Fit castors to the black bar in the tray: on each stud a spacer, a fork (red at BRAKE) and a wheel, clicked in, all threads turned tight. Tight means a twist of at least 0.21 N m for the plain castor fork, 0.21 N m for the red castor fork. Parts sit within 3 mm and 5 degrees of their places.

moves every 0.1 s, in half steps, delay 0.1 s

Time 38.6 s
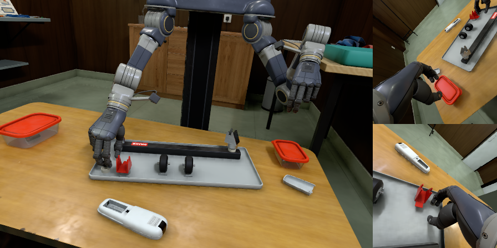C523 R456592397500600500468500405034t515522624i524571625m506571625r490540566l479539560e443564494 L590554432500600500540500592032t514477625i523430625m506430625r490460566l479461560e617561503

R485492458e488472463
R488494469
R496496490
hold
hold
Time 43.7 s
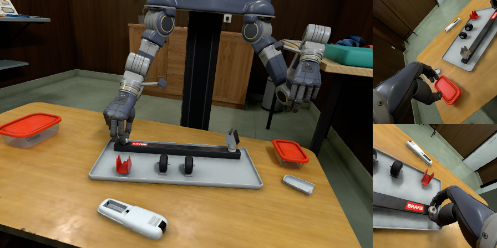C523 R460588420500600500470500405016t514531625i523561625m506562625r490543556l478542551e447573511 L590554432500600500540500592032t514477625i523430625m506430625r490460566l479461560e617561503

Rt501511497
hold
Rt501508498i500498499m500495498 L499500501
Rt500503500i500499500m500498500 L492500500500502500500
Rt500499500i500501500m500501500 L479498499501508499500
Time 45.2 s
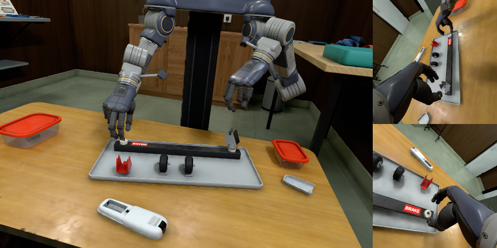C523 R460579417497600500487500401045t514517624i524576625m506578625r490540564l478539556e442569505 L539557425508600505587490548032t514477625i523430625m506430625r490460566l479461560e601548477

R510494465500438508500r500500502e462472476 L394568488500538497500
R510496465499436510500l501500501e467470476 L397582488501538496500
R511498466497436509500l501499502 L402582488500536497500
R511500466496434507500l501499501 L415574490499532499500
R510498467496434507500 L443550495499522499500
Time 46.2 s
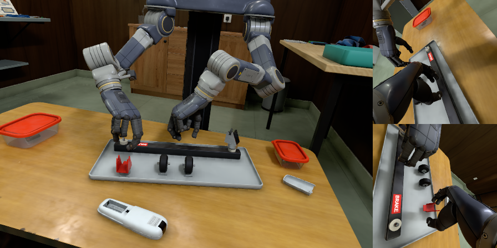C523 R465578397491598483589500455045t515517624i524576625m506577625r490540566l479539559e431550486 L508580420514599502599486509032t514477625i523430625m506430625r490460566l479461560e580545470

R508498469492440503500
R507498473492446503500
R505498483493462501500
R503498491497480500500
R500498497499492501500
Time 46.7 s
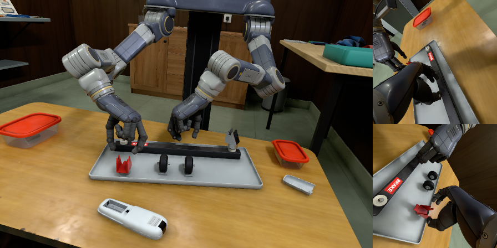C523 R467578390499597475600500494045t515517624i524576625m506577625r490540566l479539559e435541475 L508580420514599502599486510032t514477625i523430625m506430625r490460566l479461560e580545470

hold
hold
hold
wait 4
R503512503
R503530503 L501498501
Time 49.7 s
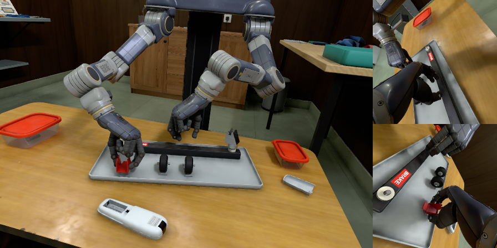C523 R467590390499597474600500495025t515527624i525566625m506567625r491540559l479540553e436544476 L508580420514599502599486510032t514477625i523430625m506430625r490460566l479461560e580545470

R499454507499504499500
R497434517500512500500r500501499l500501499
R495430537500530500500
R491440555500548500500
R485462569500562500500t506540482r500502499l500501499e470546577 L501498501
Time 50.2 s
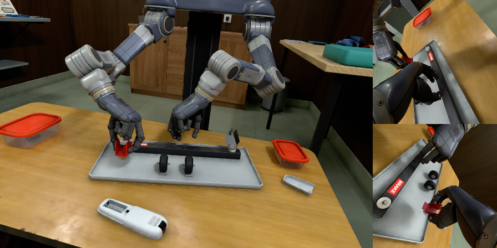C523 R466576395494597474598500479025t515527624i525566625m506567625r490541557l478541551e430548485 L508580420514599502599486510032t514477625i523430625m506430625r490460566l479461560e580545470

R485482575501568501500
R487494577500568500500
R489496574501566499500
R489496560501554499500
R493498541500538500500
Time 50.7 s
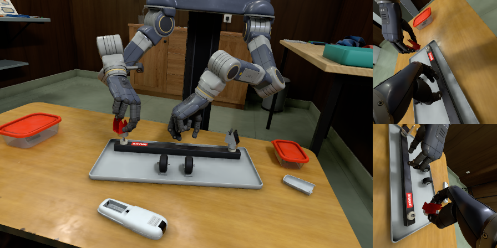C523 R461572415481597483567500426025t515527624i525566625m506566625r490543556l478542551e431562505 L508580420514599502599486510032t514477625i523430625m506430625r490460566l479461560e580545470

R497506523501522501500
R500512508
hold
R501502501
hold
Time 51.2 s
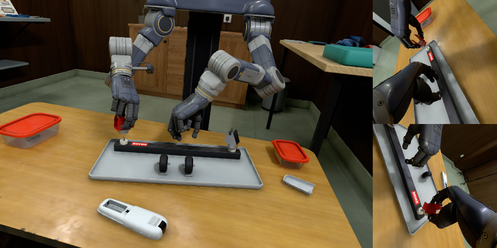C523 R460574420478597486556501417025t515527624i525566625m506566625r490543556l478542551e433565508 L508580420514599502599486510032t514477625i523430625m506430625r490460566l479461560e580545470

hold
R501510501500500497500
R501522501
R501522501
R501512501
R501506501
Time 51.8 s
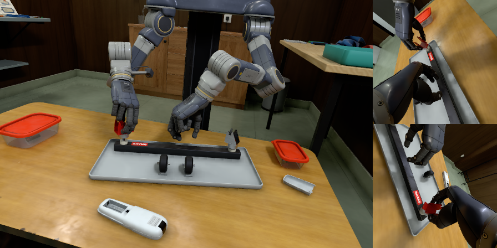C523 R460578420480597486556500417025t515527624i525566625m506566625r490543556l478542551e435567510 L508580420514599502599486510032t514477625i523430625m506430625r490460566l479461560e580545470

R500506503
R500506503
R501506501
hold
hold
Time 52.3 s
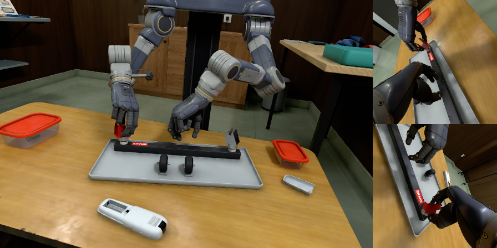C523 R460580420480597486556500417024t515526624i525566625m506566625r490543556l478542551e436567511 L508580420514599502599486510032t514477625i523430625m506430625r490460566l479461560e580545470

hold
R501502501t503522494i498489497m499490497 L501506501
Rt500501500i500500501m500499500 L503514503
Rt500499500i500502500m500501500 L503530503
Rt500498500i500503500m500503500 L501540501
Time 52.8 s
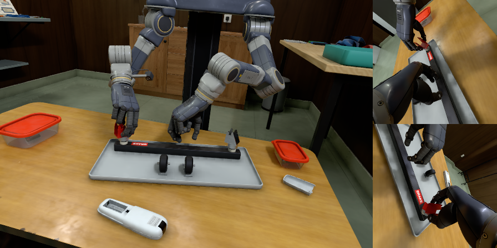C523 R460580420480597486556500417028t515524625i525567626m506567625r490543556l478542551e436567511 L508584420513599502599486510032t514477625i523430625m506430625r490460566l479461560e580547471

Rt500497499i500504499m500504499 L501532501
R501498501t501500500i500501500m500501500 L501518501
R501488501t500492500i500508500m500508500r500499502l500499501 L504514501
R501476499t500485500i500515500m500516500r500498506l501498505 L504514501
R501456499t500481500i499519500m500519500r500499504l500498504e476478476
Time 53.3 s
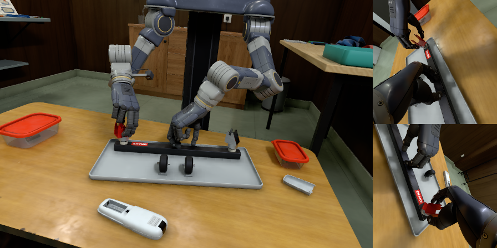C523 R460578420480597486556500417045t515517624i525576626m506577625r490542558l478541552e435567510 L508587420512599501599488510030t514477625i523432624m506431625r490460566l479461560e580548472

R503444494501498499500t500487500m500513500r500497505l501498504e469468466 Li501497501m501498501
R512456476507492490500r500498504l500499504 Li501496502
R525478454513486484500
R535490436517482480500l500501503 Li501495502
R536496429517480477500r500500502l501500502 Lm500497502
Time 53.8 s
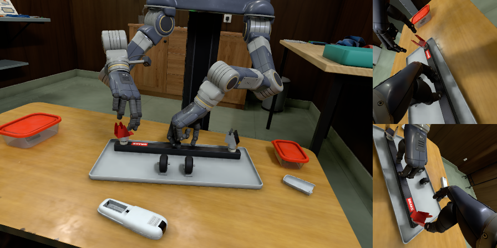C523 R465569411491599494564501423071t515504624i524590626m506589625r490539564l478539558e430556495 L508587420512599501599488510030t514477625i524433625m507431625r490460566l479461560e580548472

R528498446513484481500 Li501494501m500497501
R517498472507492490500r500501501 Li500493501
R507498490r500501501
Li500493502
R500500500500500500500 Li501493502
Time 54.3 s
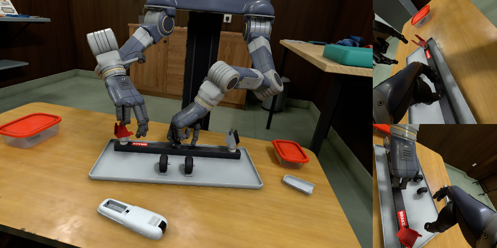C523 R470569403500600500570500428071t515504624i524590626m506590625r490540566l479539560e431551487 L508587420512599501599488510031t514477625i523432625m507430625r490460566l479461560e580548473

Li501492502
hold
R501502501 Lm499498501
R500514503 Li501491501
R499524504
R494526506
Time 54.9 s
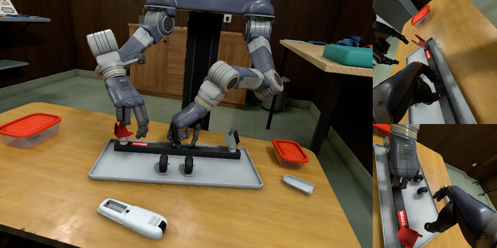C523 R469571403500600500570500428071t515504624i524590626m506590625r490540566l479539560e432552488 L508587420512599501599488510031t514477625i524432625m506430625r490460566l479461560e580548472

R490520507 Li501490502
R483512509
R476506510
R470502519
R468500530 Li501490501m501499501
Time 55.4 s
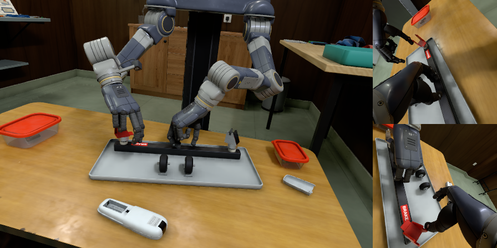C523 R465575406500600500570500428069t515506625i524590626m506590625r490540566l479539560e431555492 L508587420512599501599488510032t514477625i524431625m506429625r490460566l479461560e580548472

R478500540e488512533 Li501489501
R493500544t501497500
R512500542t502496500
R529500536
R540500522t504498500
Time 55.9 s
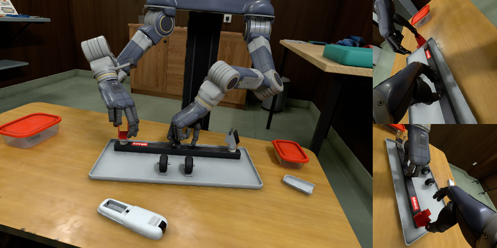C523 R463575416500600500570500428072t513503624i524590626m506590625r490540566l479539560e430559500 L508587420512599501599488510032t514477625i524430625m506430625r490460566l479461560e580548472

R547500507t504501500
R545500488
R538500473t502504500 Li501489502
R522500460t500505500 Lm500499501
R505498455t499505500
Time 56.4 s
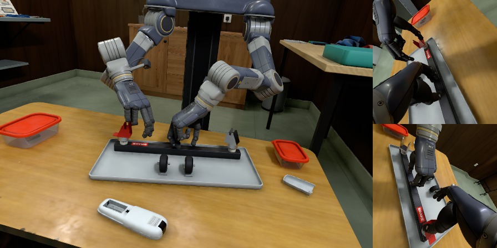C523 R473576414500600500570500428074t518501624i524590626m506590625r490540566l479539560e433558495 L508587420512599501599488510032t514477625i524430625m507430625r490460566l479461560e580548472

R487498459t498505500
R471500466t497503501
R462500479t496502501
R456500493 Lm500500501
R456500513t496499500e482498519
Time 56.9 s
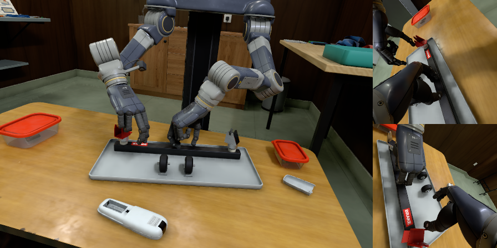C523 R468575405500600500570500428067t517507625i524590626m506590625r490540566l479539560e432554491 L508587420512599501599488510032t514477625i524430626m506429626r490460566l479461560e580548472

R464500529t496497499
R479500541t497496499 Li501490501
R498502545t499495499
R515502542t501495500
R530500535t503496500 Lm499500500
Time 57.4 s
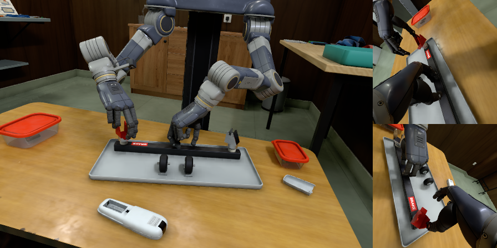C523 R461576414500600500570500428069t511505624i524590626m506590625r490540566l479539560e430559499 L508587420512599501599488510032t514477625i524430625m506430626r490460566l479461560e580548472

R541500521t504498500
R545500505t505500500
R544500487t505502500 Lm500499500
R536498471
R521498462t502504501 Lm501499500
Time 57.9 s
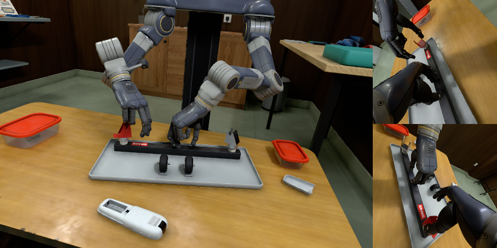C523 R472576416500600500570500428074t516500624i524590626m506590625r490540566l479539560e433559497 L508587420512599501599488510032t514477625i524430625m506430625r490460566l479461560e580548472

R504500456t500504501
R485500458t498504501
R471500466t497504500
R460500481t496502500e484484493
R456500496t495502500 Li501491502
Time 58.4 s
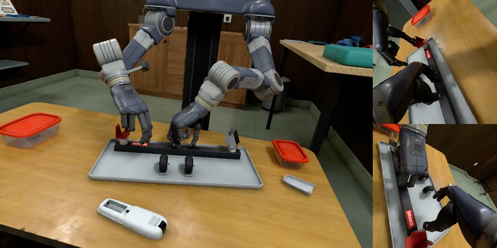C523 R470576406500600501570500428071t519504625i524590626m506590625r490540566l479539560e432554490 L508587420512599501599488510032t514477625i524429625m506430625r490460566l479461560e580548472

R458500515 Li501492502
R465500530t496498499
R481500540t498496499
R498500545t499495499 Lm500501500
R516502544t501495500
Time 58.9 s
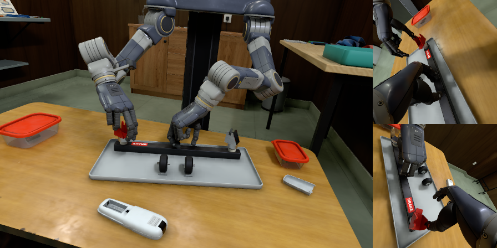C523 R461576412500600500570500428068t512507624i524590626m506590625r490540566l479539560e430558498 L508587420512599501599488510032t514477625i524430626m507429625r490460566l479461560e580548472

R530500535t503496500
R541500521 Li502491501
R547500504t505500500
R544500484
R535500470t503503501
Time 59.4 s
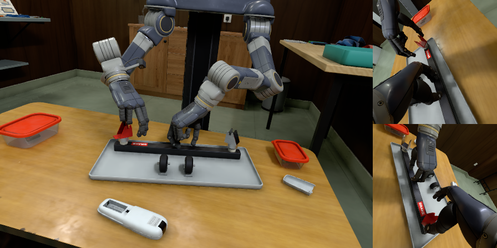C523 R470576418500600500570500428074t515500624i524590626m506590625r490540566l479539560e433560498 L508587420512599501599488510032t514477625i524430625m506430625r490460566l479461560e580548472

R519500460t501504501
R502500455
R484498459t498504500e493476473
R470498468t497503500e489478483 Li501492501
R459500482t496502500e489486494
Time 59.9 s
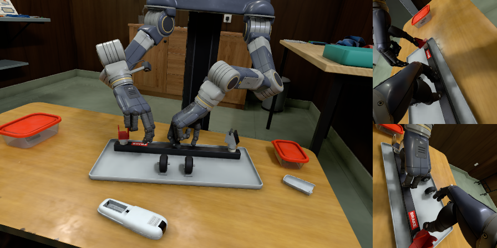C523 R471576407500600501570500428070t519504625i524590626m506590625r490540566l479539560e432555491 L508587420512599501599488510032t514477625i524430625m506430625r490460566l479461560e580548472

R455500498t495502500e489494506
R459500516e487504519
R466500531t497498499
R482500541t498496499 Lm500499500
R500500545
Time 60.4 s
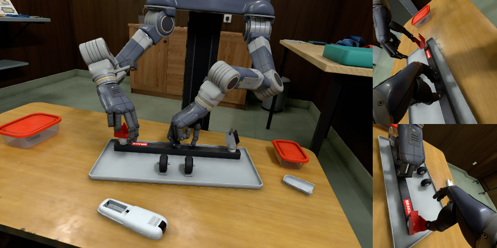C523 R461576410500600500570500428066t513508624i524590626m506590625r490540566l479539560e429557496 L508587420512599501599488510032t514477625i524430625m506431625r490460566l479461560e580548472

R519502544t501495500
R531500534t503496500
R541500518
R547500501t505500501 Li501493502
R544500484t504502501
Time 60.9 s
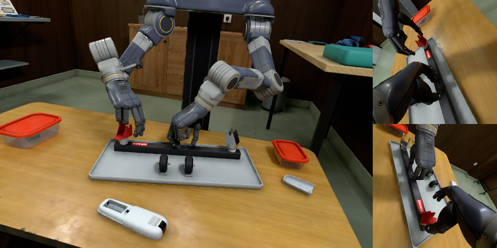C523 R468576418500600500570500428074t513501624i524590626m506590625r490540566l479539560e432561500 L508587420512599501599488510032t514477625i524430625m506430625r490460566l479461560e580548472

R535500470t503503501
R518500459t501505501
R502498455t500505500
R488498463t498505500
R480500472t497504500
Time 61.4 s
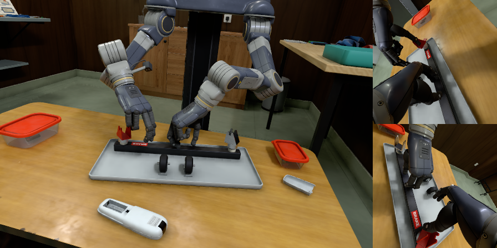C523 R473576409500600501570500428071t519503625i524590626m506590625r490540566l479539560e433556491 L508587420512599501599488510032t514477625i524430626m506430625r490460566l479461560e580548472

R481500482t496503500
R486500492t496501500e490490496 Li500493501
R496494493t496499500
R507488490
R510482493t498498499
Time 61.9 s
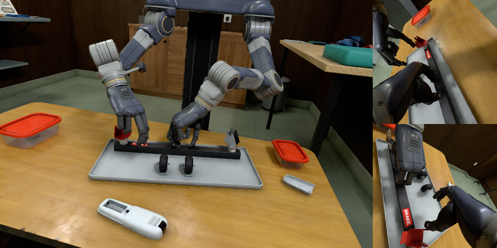C523 R470576405500600500570500428068t514507625i524590626m506590625r490540566l479539560e432554489 L508587420512599501599488510032t514477625i523430626m506430625r490460566l479461560e580548472

R500480503500498500500t501502500i500497500m500496500 Li501492501
R481480531500490500500t501510500i500489500m500488500
R462484556500480500500t501511500m500488500
R455492566500476500500i500490500m500495500
R457498561500478500500t500502500m500497500 Li501493501
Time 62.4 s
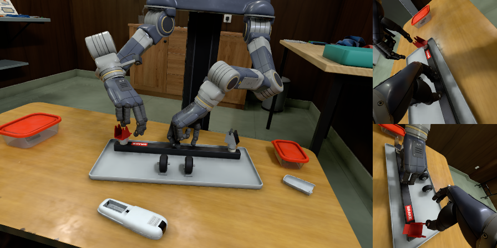C523 R465571412500600500577500436050t515515625i524580626m506579625r490540566l479539560e429555494 L508587420512599501599488510032t514477625i523430625m506430625r490460566l479461560e580548472

R471500541500484500500t501501500m500498500
R486500523t501515497i499492498m500490498r500500498l500500498
R496498510503496500500t501505499i500497499m500497499r499500500l499500500
Rt500498500i500502500m500501500l500500501 Lm500500501
R500500500500500500500r500500501l500500501 Li502493502
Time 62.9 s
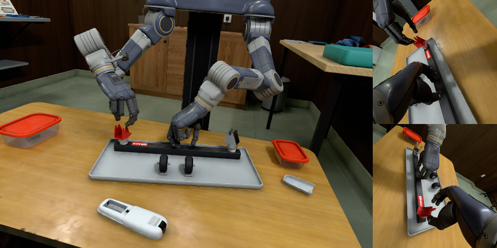C523 R460571420500600500583500444033t516524623i523572625m506573624r490540565l478539559e427556498 L508587420512599501599488510032t514477625i523430625m506430625r490460566l479461560e580548472

Rm500503501
hold
R500504500500490500500 Lm499500500
R500510500500482500500
R500522500499478501500 Li501493501
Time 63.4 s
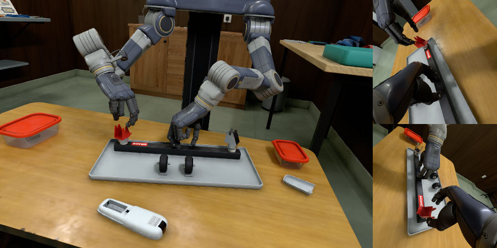C523 R459572420500600500585500448045t515517624i523577625m506577625r490540566l479539560e427555497 L508587420512599501599488510032t514477625i524430626m506430626r490460566l479461560e580548472

R500536500499480501500
R501542501500488500500e503504503 Lm501500500
R501540501t500505500i500496500m500496500
R501526501t500513500i500488500m500488500 Lm501499500
Ri500488500m500488500
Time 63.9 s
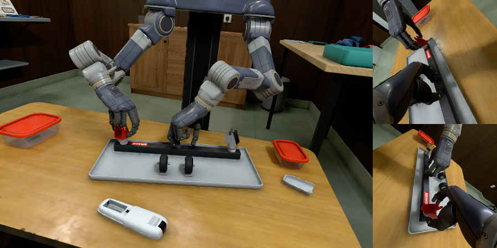C523 R459581420500600500591500458041t515519624i523575625m506575625r490540566l479539560e428557499 L508587420512599501599488510032t514477625i524430625m506431625r490460566l479461560e580548472

Rt500508500m500492500
R500498500t501510498i500496499m500497498r500500499l500500499
Rt502526491i499490496m499490495r500500497l501500497
Rt504539482i498482493m499483491
Ri497481493m499482492r500500497
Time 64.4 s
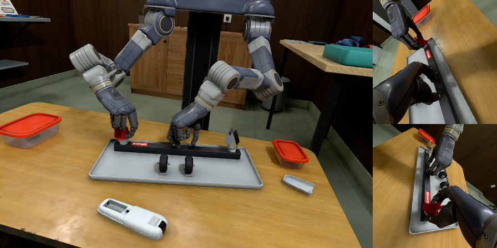C523 R459582420500600500591500458025t515528624i524568625m506568625r490540564l479539557e428557499 L508587420512599501599488510032t514477625i524430625m507430625r490460566l479461560e580548472

Rt505539482i497478493m499479491r500500497l501500497
R503496500500508500500
R503498500500520500500r500500497
R500498500500542500500r500500497l500500498 Lm499499500
R500498500500564500500 Li500493502
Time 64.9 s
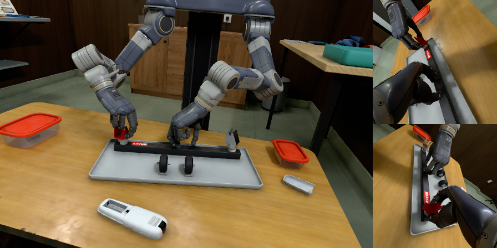C523 R459582420500600500582500443025t515527624i524567625m506567625r491540560l479539554e430560502 L508587420512599501599488510032t514477625i524430625m506430625r490460566l479461560e580548472

R501498501500576500500
R501498501500580500500r499501498l500501498 Li500493501
R500498500500580500500 Lm501501500
R500498500500580500500e533524515
R500498500499582501500 Li501493501
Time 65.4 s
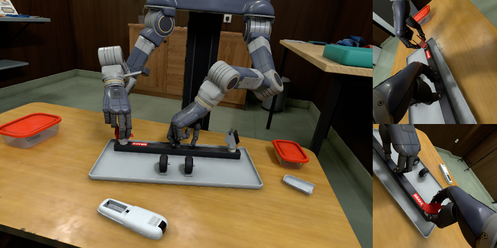C523 R459582420500600500523500403025t514527624i524567625m506567625r490541557l479540552e439569510 L508587420512599501599488510032t514477625i523430625m506430625r490460566l479461560e580548472

R500498500499582501500r500502499l500501499
R500498500500580500500
R497498500500574500500
R497498500501554501500t512539482i497482493m499478490r500501499l500501500
R496498501501532501500e498492482 Li501494502
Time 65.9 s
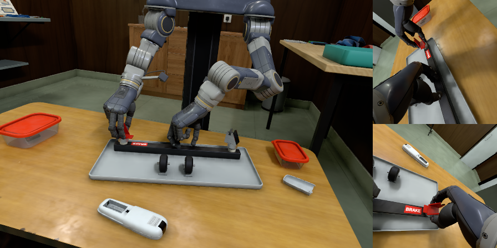C523 R460582419500600499458500409024t507528623i524564625m508569625r490542556l478541551e447571506 L508587420512599501599488510032t514477625i524429625m507430625r490460566l479461560e580548472

R496496501500516500500t516539481m498476489 Lm499499500
hold
Rt517540481
hold
Rt515531488i497487496m496482493 Lt501503500i501489501m501497500
Rt505511498i499496499m498493498 L506510503t501512500i501479500m501488500
